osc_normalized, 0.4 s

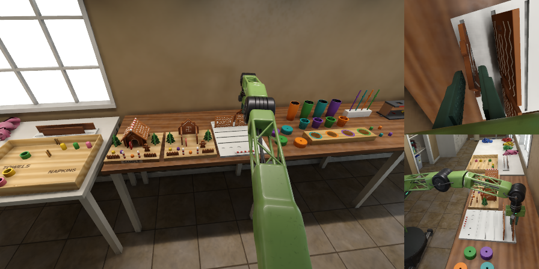R 1171 -238 80, 0 0 -100, -100 0 0, 22. Base. Camera 27 185 757, 80 -9 -60, -11 -99 0

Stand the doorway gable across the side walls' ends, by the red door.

[0.000, 0.000, -0.105, 0.000, 0.000, 0.000, 0.58, 0.000, 0.000, 0.000]
